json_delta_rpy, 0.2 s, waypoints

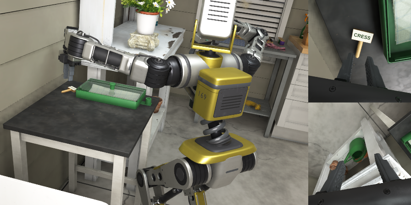R 333 -157 223, 29 8 -95, -29 96 0, 60. L 531 412 76, -4 9 -100, -92 -38 0, 26. Base. Camera -826 746 609, 78 -47 -41, -47 -87 12

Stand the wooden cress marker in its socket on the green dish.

{"left": {"position": {"x": 0.6, "y": -0.8, "z": -14.0}}, "base": {"forward": 0.0, "left": 0.1, "turn_left": 0.0}}
